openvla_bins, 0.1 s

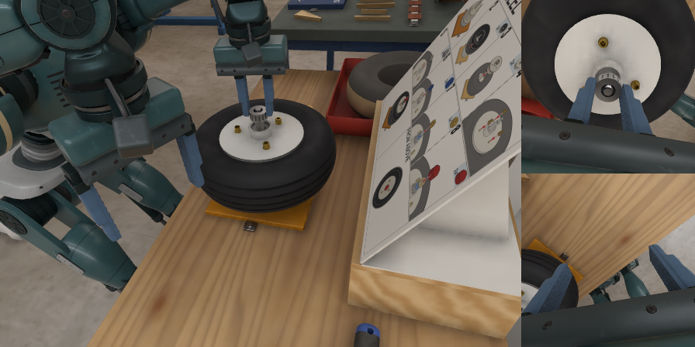R -117 29 405, 11 75 65, -73 50 -46, 97. L -5 -116 648, 10 75 65, -98 -2 18, 30. Base. Camera 529, -10 -75 -65

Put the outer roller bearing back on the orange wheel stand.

128 128 128 128 128 128 225 129 132 132 128 128 128 0 128 128 128
